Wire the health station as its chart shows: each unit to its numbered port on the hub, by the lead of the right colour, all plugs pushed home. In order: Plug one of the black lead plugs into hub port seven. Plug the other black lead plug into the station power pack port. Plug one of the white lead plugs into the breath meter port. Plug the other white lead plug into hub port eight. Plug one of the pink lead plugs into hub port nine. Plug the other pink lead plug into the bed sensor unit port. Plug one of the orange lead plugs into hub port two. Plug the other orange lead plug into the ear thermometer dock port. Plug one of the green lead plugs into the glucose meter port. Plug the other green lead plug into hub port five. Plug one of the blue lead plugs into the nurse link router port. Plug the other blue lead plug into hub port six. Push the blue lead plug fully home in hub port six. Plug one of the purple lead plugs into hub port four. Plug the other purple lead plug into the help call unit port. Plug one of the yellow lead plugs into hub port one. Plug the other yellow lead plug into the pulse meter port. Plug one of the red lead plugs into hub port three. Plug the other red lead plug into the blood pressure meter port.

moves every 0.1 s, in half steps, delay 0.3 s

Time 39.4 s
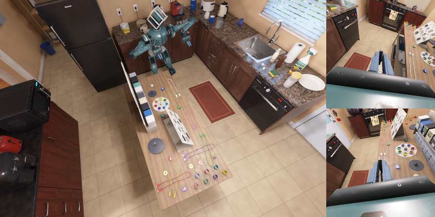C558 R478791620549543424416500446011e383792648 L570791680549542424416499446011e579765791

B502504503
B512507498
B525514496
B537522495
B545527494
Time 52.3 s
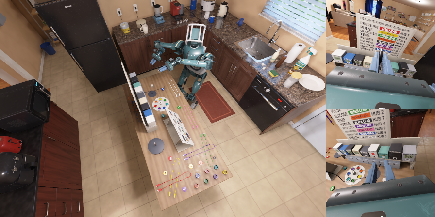C558 R436791600433541438432500574021e457793704 L464757532408519467467500594011e588751529

B507518429
B507517434
B506515440
B505512450
B504510462
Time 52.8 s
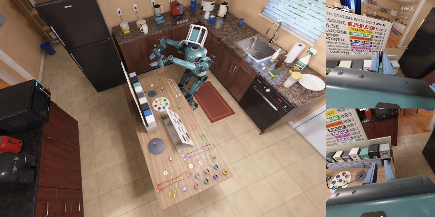C558 R434791629419541458454500589021e481793724 L442757556402520493493500600011e560751520

B503507475
B501503489
hold
R501500502
hold
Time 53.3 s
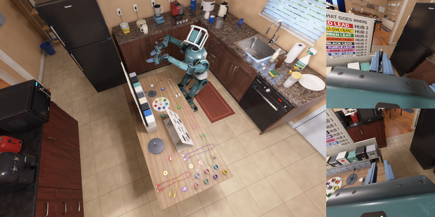C558 R435791643414541469466500594021e494793731 L434757569402519506506500600011e546751519

hold
hold
hold
hold
hold
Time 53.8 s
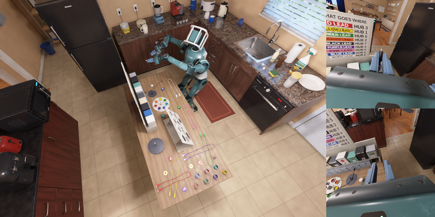C558 R435791643414541469466500594021e494793731 L434757569402519506506500600011e547751519

hold
hold
L499500482500496500500
L496500455500488500500
L493502420501480497500
